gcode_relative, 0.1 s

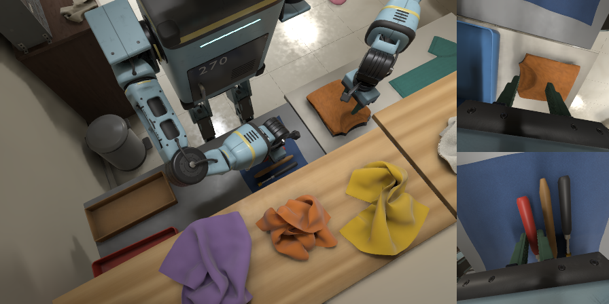R 319 33 40, 1 -1 -100, 100 2 1, 18. L 334 329 190, 0 0 -100, -100 1 0, 50. Base. Camera 610 -234 1045, -35 13 -93, 47 88 -6

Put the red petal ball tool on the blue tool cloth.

T1 G91 G1 X0.7 Y2.8 Z-2.3 A0.0 B0.0 C0.0 S12.6
